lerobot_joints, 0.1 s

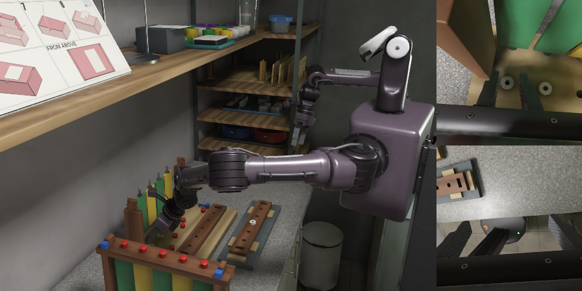R joints 143 74 -137 107 -79 27 115, 440 -344 232, 5 29 -96, 11 -95 -28, 110. L joints 96 45 -123 84 -40 -23 -37, 662 317 72, 57 17 -80, 29 -96 0, 28. Torso joints 838. Base. Camera -130 1121 828, 51 -78 -37, -84 -55 0
{"right_j1.pos": 142.9, "right_j2.pos": 73.7, "right_j3.pos": -137.2, "right_j4.pos": 106.7, "right_j5.pos": -78.8, "right_j6.pos": 26.9, "right_j7.pos": 115.4, "right_grip.pos": 100, "left_j1.pos": 96.2, "left_j2.pos": 44.8, "left_j3.pos": -123.1, "left_j4.pos": 84.0, "left_j5.pos": -40.5, "left_j6.pos": -23.4, "left_j7.pos": -36.6, "left_grip.pos": 26, "t1.pos": 838.0, "forward.pos": 0.0, "left.pos": 0.0, "turn_left.pos": 0.0}

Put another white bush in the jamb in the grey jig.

{"right_j1.pos": 142.9, "right_j2.pos": 73.7, "right_j3.pos": -137.2, "right_j4.pos": 106.7, "right_j5.pos": -78.8, "right_j6.pos": 26.9, "right_j7.pos": 115.5, "right_grip.pos": 100, "left_j1.pos": 94.7, "left_j2.pos": 44.1, "left_j3.pos": -123.3, "left_j4.pos": 82.3, "left_j5.pos": -38.9, "left_j6.pos": -23.1, "left_j7.pos": -37.3, "left_grip.pos": 26, "t1.pos": 838.0, "forward.pos": 0.0, "left.pos": 0.0, "turn_left.pos": 0.0}
